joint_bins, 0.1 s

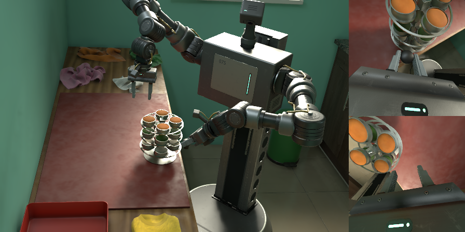R joints 140 30 -126 117 -63 34 -40, 458 -237 255, 0 1 -100, 53 -85 -1, 54. L joints 95 33 -98 120 -39 0 -89, 462 12 143, 5 -70 -71, -100 -7 0, 32. Torso joints 662. Base. Camera 1662 794 1083, -71 -50 -50, -61 79 8

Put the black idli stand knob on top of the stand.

127 131 130 127 124 127 125 126 137 132 130 144 124 121 148 57 128 128 128 128
